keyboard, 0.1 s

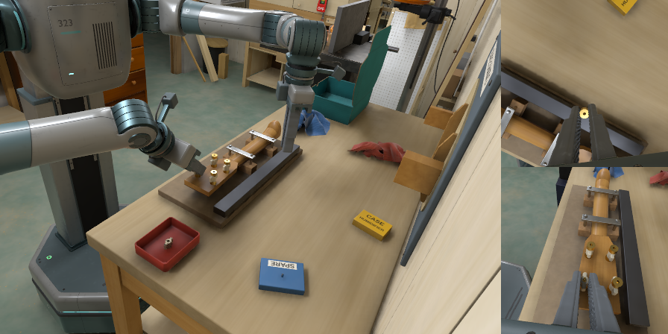R -82 491 706, 37 72 58, 84 0 -54, 13. L 135 430 750, 0 100 0, 9 0 -100, 13. Base. Camera 581, 6 56 83, 99 -10 0

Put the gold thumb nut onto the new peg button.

R> z10 L> x13
